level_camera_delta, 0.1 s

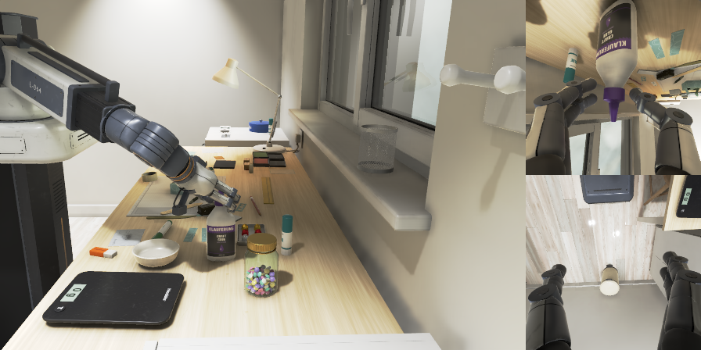R -677 35 553, 0 100 0, 100 0 6, 126, tips 0 -75 146, 12 74 147, -12 74 147. L -90 309 887, 40 64 65, -85 0 52, 44, tips 0 31 145, 12 -30 146, -12 -30 146. Camera 1191, 1 27 96, 100 -2 0

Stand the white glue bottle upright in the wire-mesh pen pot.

R500500500 L500500500500500500492t500496500i500504500m500504500
